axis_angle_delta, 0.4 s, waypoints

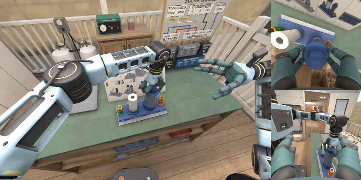R 391 -264 1235, -9 99 -7, 99 9 6, 112, tips 19 -66 131, 19 66 131, -19 66 131, -19 -66 131. L 491 -103 1054, 0 0 -100, 51 -86 1, 56, tips 19 35 131, 19 -36 131, -19 -36 131, -19 36 131. Base. Camera 131 -5 1486, 65 -2 -76, -3 -100 0

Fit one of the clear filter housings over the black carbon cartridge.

right position: 0.0 0.0 0.0; rotation: -0.83 -0.47 0.31 0.1; thumb: 0.0 0.0 0.0; ring: 0.0 0.0 0.0
left position: -0.1 0.0 -0.3; rotation: 0.00 -0.01 -1.00 61.3; gripper: 4.1; thumb: 0.0 -1.1 -0.2; index: 0.1 1.7 -0.2; middle: 0.1 1.9 -0.3; ring: 0.1 -1.9 -0.3
